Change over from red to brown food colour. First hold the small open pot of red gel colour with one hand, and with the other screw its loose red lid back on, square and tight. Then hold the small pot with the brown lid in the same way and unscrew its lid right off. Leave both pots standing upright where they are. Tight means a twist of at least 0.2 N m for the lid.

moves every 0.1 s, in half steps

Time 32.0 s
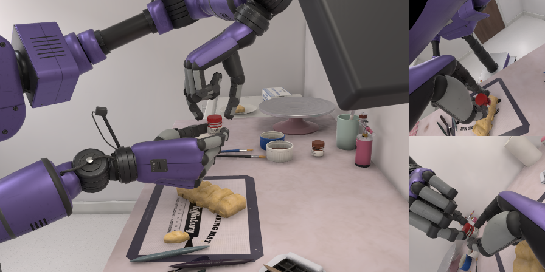C519 R501580501555497583583504445016t527554718i526613719m511579609r483575598l461573589e326601407 L502567503500600501600500504032t526459718i526377719m511424627r483428613l462430602e478498598

L499500504498436500500m500500504r500501502
Rt502533490 L497498504496424499500m500500503r500501502l501501502
L497496506496416501500
L497496506494414501500
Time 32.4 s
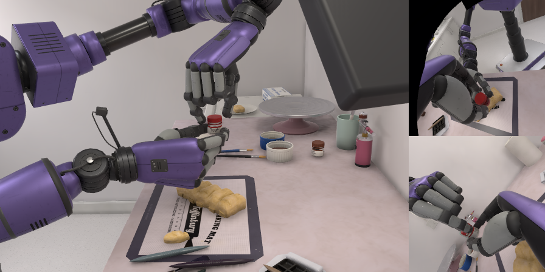C519 R501580501555497583583504445016t527554718i526613719m511579609r483575598l461573589e326601407 L503568503500600504580498560032t526459718i527377719m511424630r483429615l463431604e474503616

L497498506492418501500
L497498506492424501500
L495498505492430501500
L495496503494436499500
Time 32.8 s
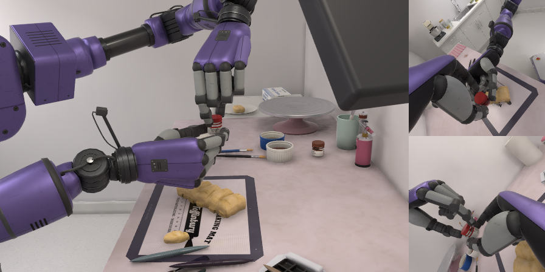C519 R501580501555497583583504445016t527554718i526613719m511579609r483575598l461573589e326601407 L503569503499600502533498594032t526459718i527377719m511424630r483429616l463431604e468515637

L495498503494438499500
L495498503496440499500
L493498505496442497500
L493498503498442498500
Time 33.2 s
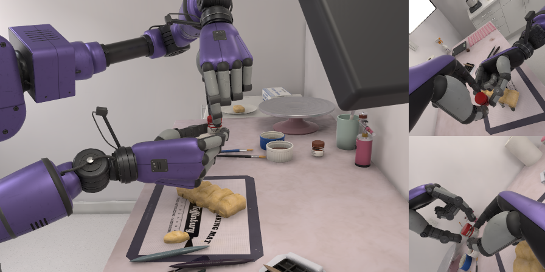C519 R501580501555497583583504445016t527554718i526613719m511579609r483575598l461573589e326601407 L503569503499600500484499599032t526459718i527377719m511424630r483429616l463431604e463528647

R498498502 L493500503500442498500
L495500503500442498500
L495500503500440498500
L493500503502440498500e513442474
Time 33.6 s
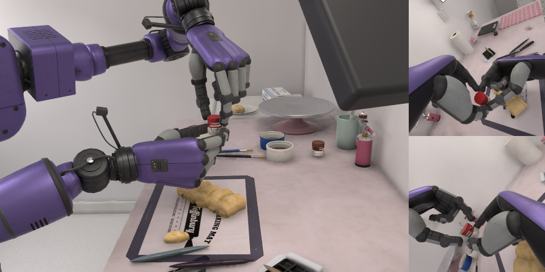C519 R501580501555497583583504445016t527554718i526613719m511579609r483575598l461573589e326601407 L503569503498600498439500579032t526459718i527377719m511424630r483429616l463431604e462533649

L494498501504440499500
L494500499504440499500
L496500501504438499500
L495500503506436499500
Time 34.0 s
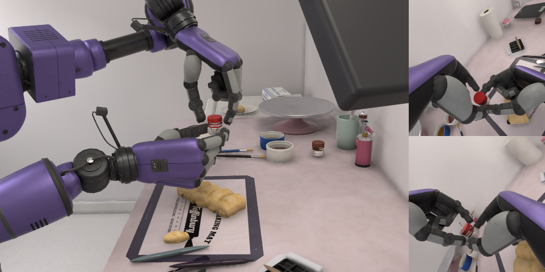C519 R501580501555497583583504445016t527554718i526613719m511579609r483575598l461573589e326601407 L503570503499600497408500540032t526459718i527377719m511424630r483429616l463431604e464521644

L498500502506434499500
L498498500506432499500e518358389
L498498502506438499500
L498500502506448501500
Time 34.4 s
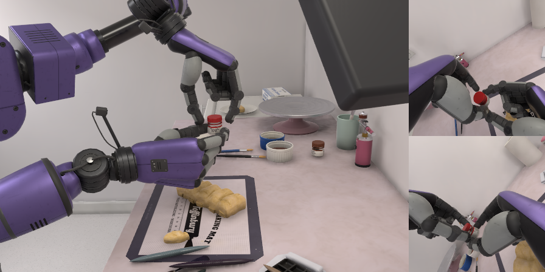C519 R501580501555497583583504445016t527554718i526613719m511579609r483575598l461573589e326601407 L503570503500600497400499490032t526459718i527377719m511424630r483429616l463431604e466498629

L498498502506468501500
L498496502506488501500
hold
hold
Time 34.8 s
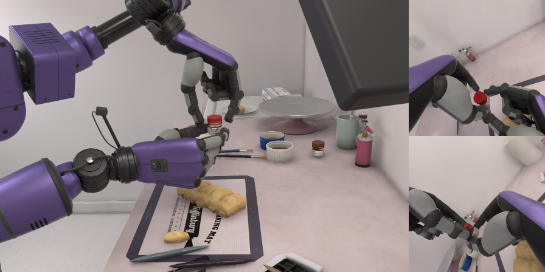C519 R501580501555497583583504445016t527554718i526613719m511579609r483575598l461573589e326601407 L503570503499600500402499480032t526459718i527377719m511424630r483429616l463431604e466490622

Lt500498500i500499500
L496494501502502498500t500490500i500508500
L495492503t500487500i500511500
Lt500488500i500511500
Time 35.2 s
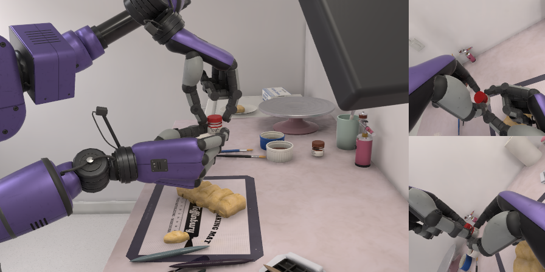C519 R501580501555497583583504445016t527554718i526613719m511579609r483575598l461573589e326601407 L502569503500600501402500481018t526448718i527385719m511424630r483429616l463431604e466489621

Lt500495500i500510500
Lt500496499i500504499
L498498502t501486496i502513496m500500495r500500496l500500497
Lt502476492i503521493m500501494r500500495l501499496
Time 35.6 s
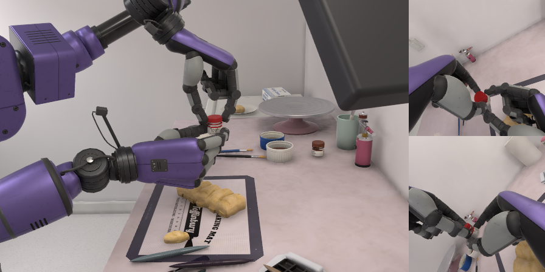C519 R501580501555497583583504445016t527554718i526613719m511579609r483575598l461573589e326601407 L502569503500600501402500481015t527447718i527387719m511424627r483429613l463431602e466489621

Lt502474491i503524492m500501494r500500495l501499496
Lt502473492i503526492m500500494r500500495l501499496
Lm500500494r500500495l501499496
L498496502500504500500m500500495r500499495l501499496
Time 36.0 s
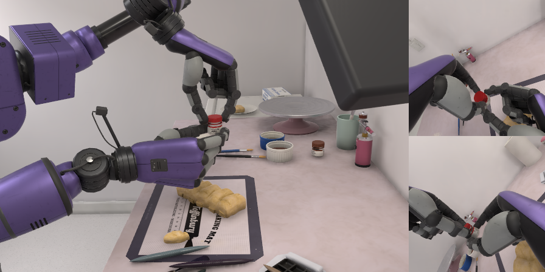C519 R501580501555497583583504445016t527554718i526613719m511579609r483575598l461573589e326601407 L502570503500600501402500481014t526446717i526387719m511424619r483429607l463430596e466489621

L498496502500522500500m500500495r499499495l500499496
L497496504500542500500m500500495r499499495l500499496
L499498506498558500500m500500495r499499495l500499496
L499498506496568501500m500499496r500499496l500499496
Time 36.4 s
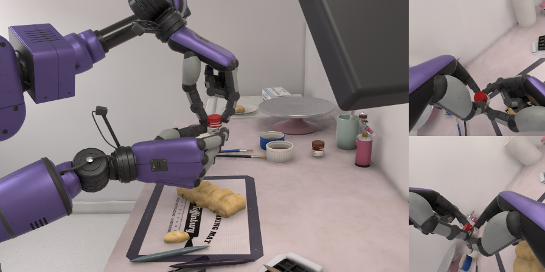C519 R501580501556497583583504445016t527554718i526613719m511579609r483575598l461573589e326601407 L502570503500600503401500517014t526446717i526387719m512424613r483428601l462428591e466499631

L499498504496570501500m500498497r500498497l500499497
L499498504496570501500
L497498504496568501500m500498498r499497499
Rt501533489 L499498504494564501500
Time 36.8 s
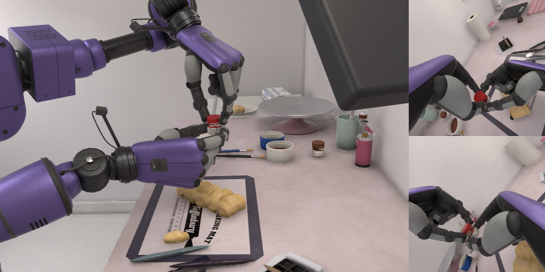C519 R501580501556497583583504445016t527553718i526612719m511579609r483575598l461573589e326601407 L502570503500600504421498561015t526446717i526387719m512422610r483426599l462427589e464520644

L499496504494562501500
L499498504493560503500
L499496504495558503500
L499496504496558501500
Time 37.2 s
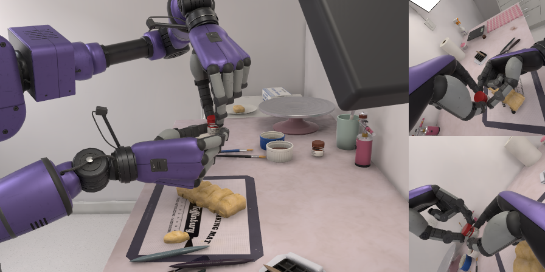C519 R501580501556497583583504444016t526554718i526613719m511579609r483575598l461573589e326601407 L503570503501600503465498593015t526446717i526387719m512421609r482425598l461427589e463530648

L498498502496560501500e512468478
L498498502497558504500
L498498502497558504500
L498496502497560504500
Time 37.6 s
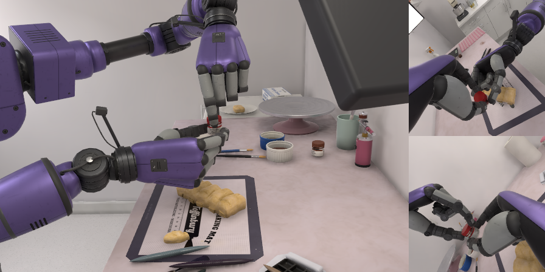C519 R501580501556497583583504444016t526553718i526612719m511579609r483575598l461573589e326601407 L503570503501600502512498599015t527446717i526387719m512421609r482425598l461427589e464526645

L497496504498562502500
L498496502500562502500
L496496499502560502500t498474492r500499499
Ri505473492 L496496499502558502500
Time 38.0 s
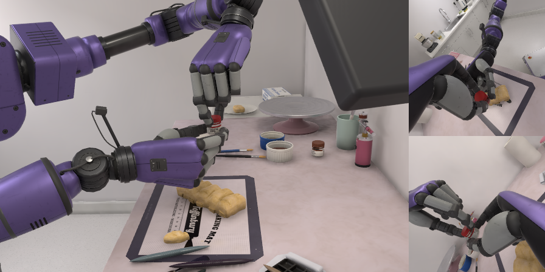C519 R501580501556497583583504444017t526552718i527611718m511579609r483575598l461573589e325602407 L503570503501600500557500582016t531446718i526387719m512421609r482425598l461427589e468513635

L496498499502550502500
L496498501502538502500
L495498503504520501500t494474492
L495496503504506501500
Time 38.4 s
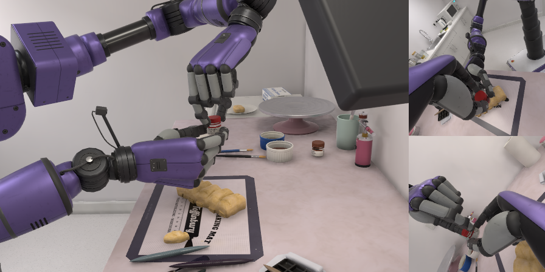C519 R501580501556497583583504444016t525553718i528611719m511579609r483575598l461573589e325602408 L503570503500600500575500567015t532446718i526387719m512421609r483425598l461427589e471506625

Rt505534489 L495496503t492474492i504527492
hold
L495498503500504500500
L495496503500520500500
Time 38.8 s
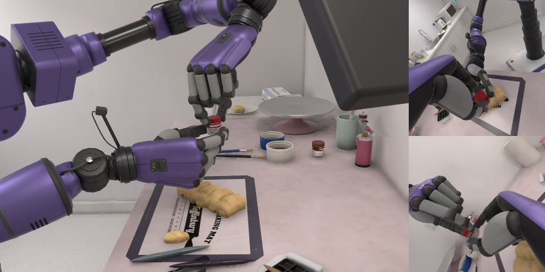C519 R501580501556497583583504444016t525553718i528611719m511579609r483575598l461573589e325602408 L503570503500600500576500565015t531445718i526386719m512421609r483425598l461427589e472506624

L495496503502536500500e523474419
L496498501502528500500t492475492i505528491
hold
Lt490475492
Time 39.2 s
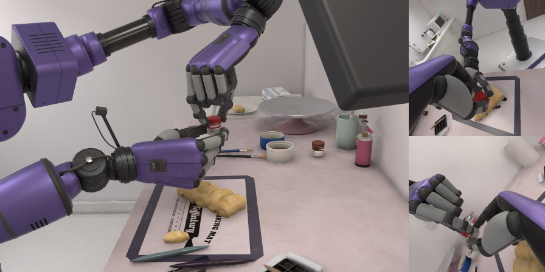C519 R501580500557497582582504443017t526552718i528610719m511579609r483575598l461573589e325603408 L503570503500600500584500554015t532445717i526387719m512421609r483425598l461427589e474504619

hold
Rt503526492i501481494
Rt501509498i500493499
Rt500499500i501501500 Lt489476492
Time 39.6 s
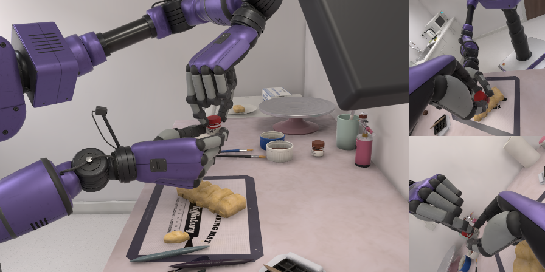C519 R501580501557497582582504443018t526550718i527611719m511579609r483575598l461573589e325603408 L502570503500600501584500554015t529445717i526386719m512421609r483425598l461427589e474504619

Rt500499500i501503501
Rt500498500i501503500
Rt499496500i500503500 Lt502475492
Rt500487499i499513500m500498509r500500505l501497506 Lt507475493
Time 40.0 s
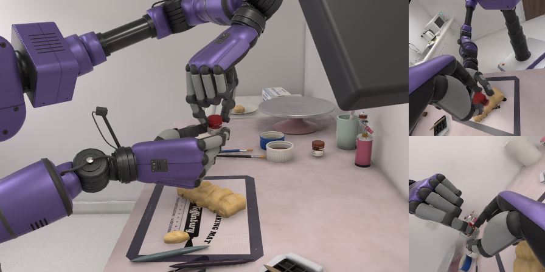C519 R501580501556497583583504444024t526547718i528616719m511579610r483575598l461573589e326602407 L502570503500600500585500553015t516446716i528388719m512421609r483425598l461427589e474504618

Ri498517500m500496513r500498506
Rt500493500i498515500m500497513r500496512l501497510 Lt510474493i504526492
Rt500499500i499502500m500500510r499499507l501499506
Ri500495500m500501507r499501506l500500505 L499494504
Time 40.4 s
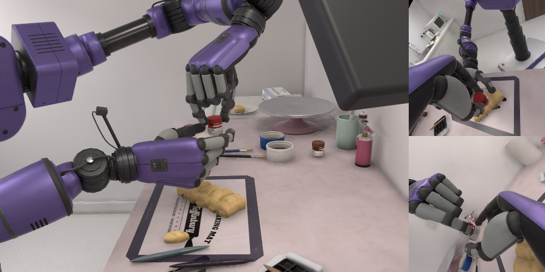C519 R501580501555497583583504445039t526537718i526630719m511576626r482572610l462569599e326602407 L502570503500600501585500553016t520446717i529387719m512421609r483425598l461427589e474504618

Rm500501505r500500504l501500503 L510486514
Rr500500503l501500503 L522476526500498500500
Rr500499503 L538474537500492500500t507473492i502526492
Rm500500501r500499502l501499502 L553478542500486500500
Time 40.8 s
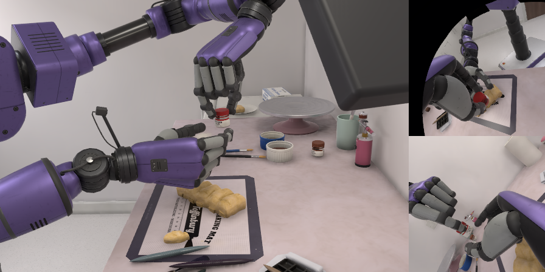C519 R501580501555497583583504445037t526538718i527627719m511576629r482572614l462569603e326601407 L509566508500600500583500556016t523446717i528387719m512421609r483425598l461427589e473504620

Rr500499502 L569488545502480500500
Rr500499501 L583500546502474500500
Rl500500501 L587510545502472498500
L589520545503470496500
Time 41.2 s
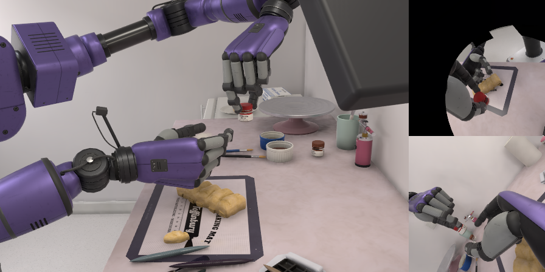C519 R501580501556497583583504445037t526538718i527627719m511576630r483571615l463568604e326601407 L528566518498600499570502571016t525447717i527387719m512421609r483425598l461427589e473506622

L588526541503466496500
L586530538503464494500
L585538536503464494500
L581544535501464492500
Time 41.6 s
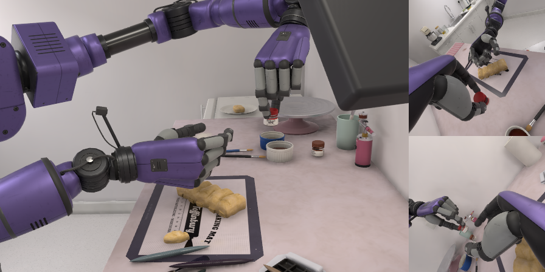C519 R501580501556497583583504445037t526538718i527626719m511576630r483570615l462568604e326601407 L547574526497600500549501587016t525447717i527388719m512421609r483425598l461427589e474509622

L579548533501466492500
L577552533501466492500
L574560528501468492500
L569566525501468492500
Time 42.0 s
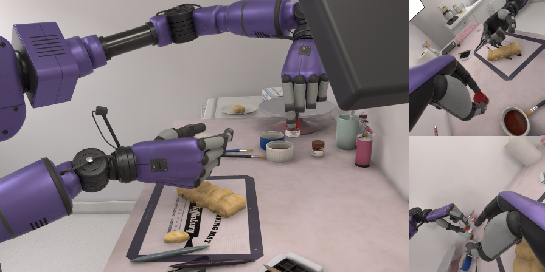C519 R501580501556497583583504444037t526538718i527626719m511576630r483570615l462568604e326601407 L562585531497600501528500596016t525447717i527387719m512421609r483425598l461427589e475513621

L561572523499472492500t505473492i504525492
L553576522499476492500
L538570515499482492500
L524558511499486494500
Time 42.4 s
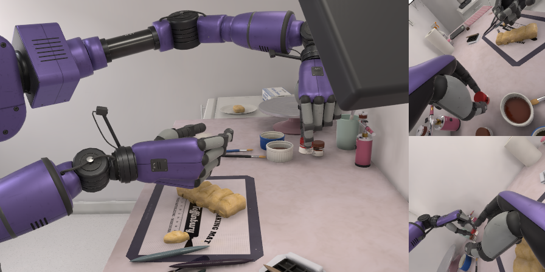C519 R501580501556497583583504444037t526538718i527626719m511576630r483570615l462568604e326601407 L575603536497600501510500600016t527447718i527388719m512421609r483425598l461427589e477518619

L511544506
L504532503
L500524502
L499520504
